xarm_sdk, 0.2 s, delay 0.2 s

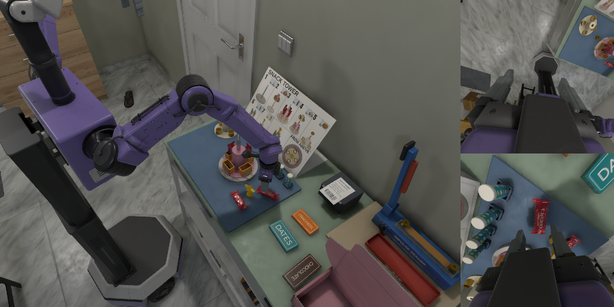R 501 -466 77, 1 -2 -100, -83 -55 0, 53. L 443 226 543, 0 0 -100, 0 -100 0, 94. Base. Camera -56 -882 1056, 43 48 -76, 74 -67 0
right.set_servo_cartesian([500.6, -466.2, 77.0, -180.0, -1.4, -56.5])
right.set_gripper_position(483)
left.set_servo_cartesian([443.0, 226.3, 542.9, 180.0, -0.1, 0.0])
left.set_gripper_position(850)
base.move(0.0, 0.0, 0.0)

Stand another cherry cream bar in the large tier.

right.set_servo_cartesian([495.6, -472.2, 61.3, -180.2, -0.3, -71.4])
left.set_servo_cartesian([443.0, 226.5, 542.8, 180.0, -0.1, 0.0])
